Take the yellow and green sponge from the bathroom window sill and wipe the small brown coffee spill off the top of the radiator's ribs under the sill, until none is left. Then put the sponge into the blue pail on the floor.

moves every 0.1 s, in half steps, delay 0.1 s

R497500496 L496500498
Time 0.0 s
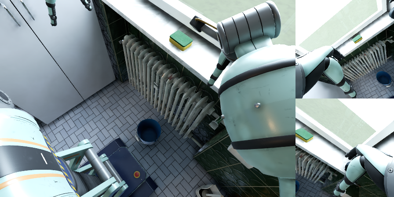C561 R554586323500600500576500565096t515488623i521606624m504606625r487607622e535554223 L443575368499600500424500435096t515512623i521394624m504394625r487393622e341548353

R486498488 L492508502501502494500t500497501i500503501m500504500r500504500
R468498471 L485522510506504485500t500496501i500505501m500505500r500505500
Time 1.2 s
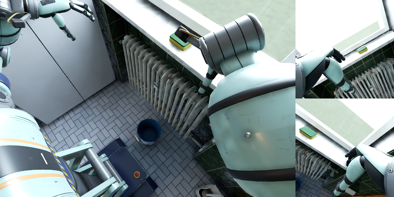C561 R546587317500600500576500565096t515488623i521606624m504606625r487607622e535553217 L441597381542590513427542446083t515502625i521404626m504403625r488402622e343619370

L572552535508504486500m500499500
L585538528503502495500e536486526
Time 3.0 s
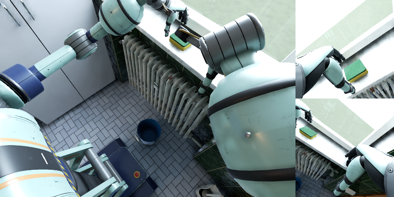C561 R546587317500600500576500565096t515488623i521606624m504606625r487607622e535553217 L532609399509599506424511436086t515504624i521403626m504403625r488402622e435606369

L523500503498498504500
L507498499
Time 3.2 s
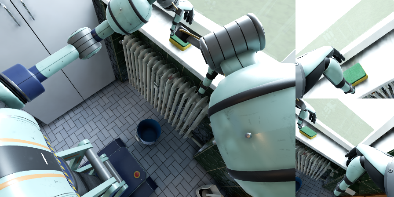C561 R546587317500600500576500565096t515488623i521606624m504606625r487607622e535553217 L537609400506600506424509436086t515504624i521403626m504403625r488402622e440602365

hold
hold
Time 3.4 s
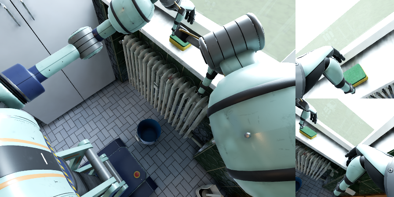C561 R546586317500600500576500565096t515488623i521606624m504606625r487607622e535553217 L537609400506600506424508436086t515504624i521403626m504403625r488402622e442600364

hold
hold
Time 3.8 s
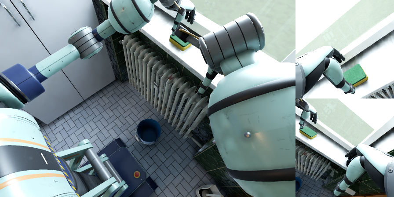C561 R546586317500600500576500565096t515488623i521606624m504606625r487607622e535553217 L537609400506600506424508435086t515504624i521403626m504403625r488402622e442600364

hold
R495498497
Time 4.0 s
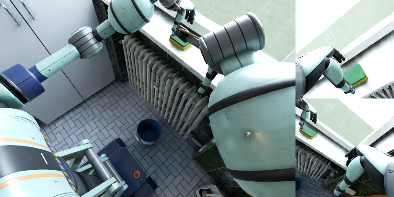C561 R546586317500600500576500565096t515488623i521606624m504606625r487607622e535553217 L537609400506600506424509435086t515504624i521403626m504403625r488402622e442600364

hold
hold
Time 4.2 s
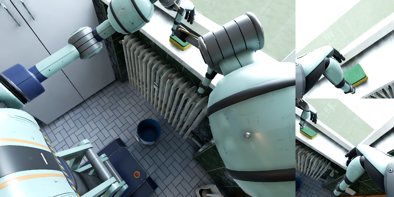C561 R546586316500600500576500565096t515488623i521606624m504606625r487607622e535553217 L537609400506600506424509435086t515504624i521403626m504403625r488402622e442601364

R497498496 L499516502
L504536505
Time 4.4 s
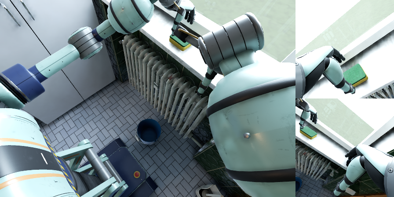C561 R546586316500600500576500565096t515488623i521606624m504606625r487607622e535553217 L537609400506600506424509435086t515504624i521403626m504403625r488402622e442601364

L506556506
L504564505
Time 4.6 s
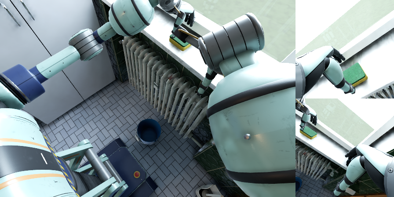C561 R546586316500600500576500565096t515488623i521606624m504606625r487607622e535553217 L538614401506600506424508435086t515504624i521403626m504403625r488402622e442602364

L500564504
L497552501
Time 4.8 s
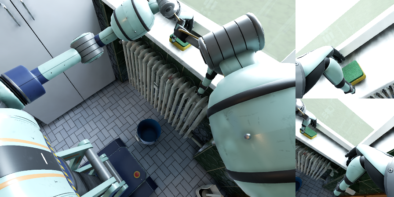C561 R546586316500600500576500565096t515488623i521606624m504606625r487607622e535553217 L539621402506600505424508435086t515504624i521403626m504403625r488402622e442606364

R496498498 L496536498
L496524495
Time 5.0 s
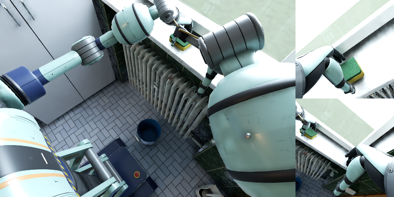C561 R546586316500600500576500565096t515488623i521606624m504606625r487607622e535553217 L539627402506600506424508435086t515504624i521403626m504403625r488402622e441609364

L496512495
hold
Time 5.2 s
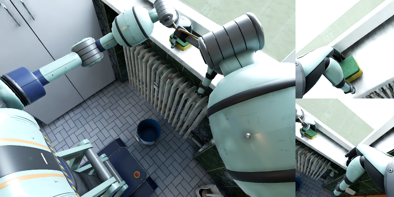C561 R546586316500600500576500565096t515488623i521606624m504606625r487607622e535553217 L539629402506600506424508435086t515504624i521403626m504403625r488402622e440611364

hold
hold
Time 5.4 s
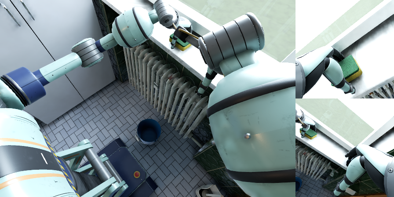C561 R546586316500600500576500565096t515488623i521606624m504606625r487607622e535553217 L539629402506600506424509435086t515504624i521403626m504403625r488402622e440612364

Lt500496500i500502500m500504500r500504500
Lt500492500i500506500m500507500r500507500
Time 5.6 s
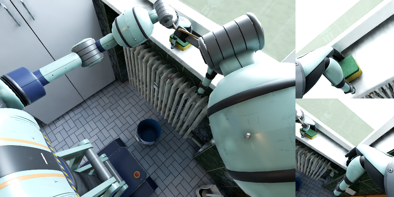C561 R546586316500600500576500565096t515488623i521606624m504606625r487607622e535553217 L539629402506600506424508435086t515504624i521403626m504403625r488402622e440612364

Lt500490500i500509500m500510500r500510500
Lt500489500i500510500m500511500r500510500
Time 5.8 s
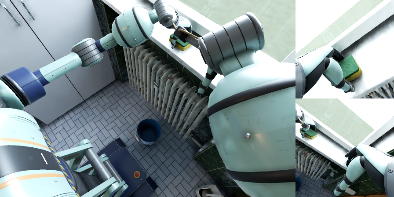C561 R546586316500600500576500565096t515488623i521606624m504606625r487607622e535553217 L539629402506600506424508435076t515498624i521407626m504408625r488407622e440612364

Lt500489500i500510500m500511500r500511500
Lt500488500i500510500m500511500r500511500
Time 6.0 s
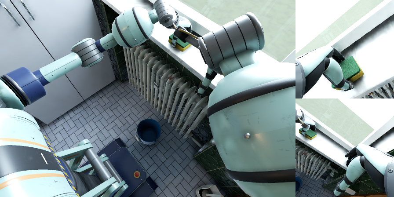C561 R546586316500600500576500565096t515488623i521606624m504606625r487607622e535553217 L539629402506600506424508435063t515492624i521414626m504414625r488414622e440612364

Lt500489500i500510500m500507500r500506500
Lt500496500i500504500m500505500r500505500
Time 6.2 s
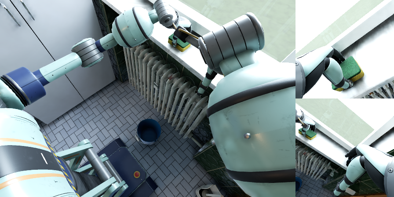C561 R546586316500600500576500565096t515488623i521606624m504606625r487607622e535553217 L539629402506600506424508435055t515489625i521418626m504420626r488420622e440612364

Lt500503500i500505500m500505500r500505500
Lt500499500i500502500m500501500r500506500
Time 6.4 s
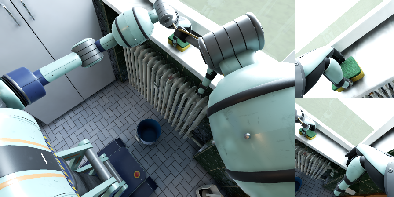C561 R546586316500600500576500565096t515488623i521606624m504606625r487607622e535553217 L539629402506600506424508435053t516489625i521420626m504421626r488421622e440612364

Lt500491499i500505499m500502499
Lt500484499i500507499m500502499
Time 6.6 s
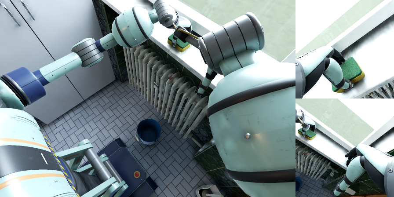C561 R546586316500600500576500565096t515488623i521606624m504606625r487607622e535553217 L539629402506600506424508435055t516492625i521421626m504422626r487424622e440612364

L494484494t500482498i500508499m500504499
L490460493t500484498i500509499m500505499r500504500
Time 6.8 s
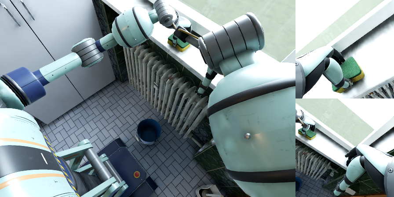C561 R546586316500600500576500565096t515488623i521606624m504606625r487607622e535553217 L539629402506600506424508435048t516486624i521423625m504423625r487425622e440612364

L478436486t500485498i500509499m500506499r500505500
L459424475501498498500t500486498i500509498m500506499r500506500e494472511
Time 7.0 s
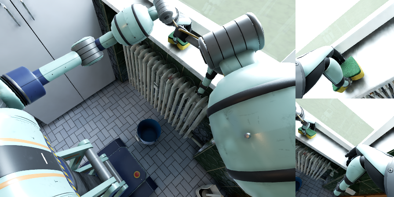C561 R546586316500600500576500565096t515488623i521606624m504606625r487607622e535553217 L538624402506600506424508435042t516482624i521425625m504425625r487425622e440610364

L439432465i500509498m500506499r500506499e477484522
L421448457i500508499
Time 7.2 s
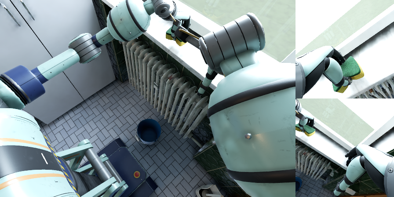C561 R546586316500600500576500565096t515488623i521606624m504606625r487607622e535553217 L534616399507600506425509435038t516481624i521428625m504427625r487428622e438608366

L410462451t499491499i500505500m500503500r500505499
L409470450498500499500t499493499i500504500
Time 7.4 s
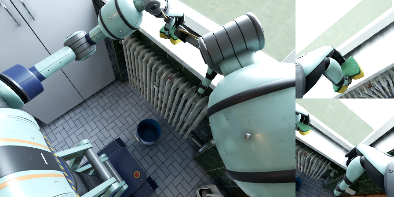C561 R546586316500600500576500565096t515488623i521606624m504606625r487607622e535553217 L525612394507599507425510435037t516480624i521429625m504428625r487429622e433609370

L417474452t499495499i500503499r500505500
L425480457500500500500t499495500
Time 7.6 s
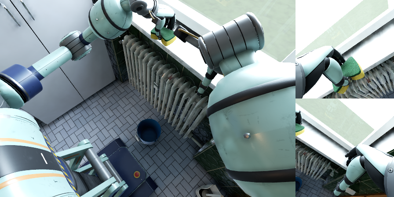C561 R546586316500600500576500565096t515488623i521606624m504606625r487607622e535553217 L516609390508599507425511435038t516481624i521428625m504428625r487430622e427611373

L441482466t499496500i500503500
L457488474i500502500
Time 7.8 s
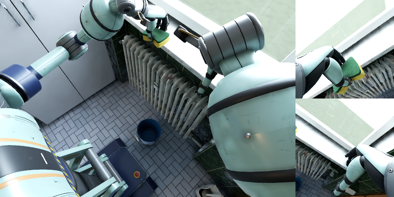C561 R546586316500600500576500565096t515488623i521606624m504606625r487607622e535553217 L509607386508599508425511435041t516484625i521428625m504429625r487431622e423613375

L473490483t499494499m500501500
L486496492
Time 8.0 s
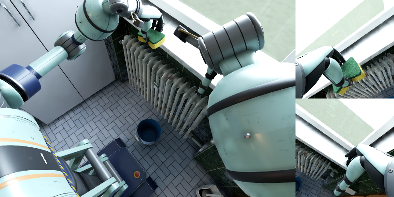C561 R546586316500600500576500565096t515488623i521606624m504606625r487607622e535553217 L505606383508599507425511435042t516485625i521427626m504429625r487432622e420614376

Lt500494499
hold
